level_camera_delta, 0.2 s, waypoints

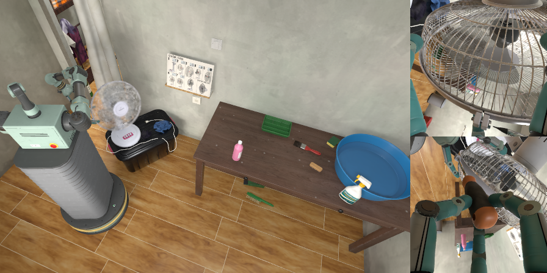R -924 1367 1411, 47 88 7, 55 -36 76, 26, tips 0 -19 145, 19 12 146, -18 11 146. L -863 1590 1428, 86 22 45, -24 -62 75, 142, tips 0 89 142, 72 -42 144, -79 -47 140. Base. Camera 1614, 3 79 62, 100 -4 0

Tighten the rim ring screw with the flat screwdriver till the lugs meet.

R500492501493467507485t503520489i456485466m542484466 L500500501500500500500t500497501m507506504 B500500500
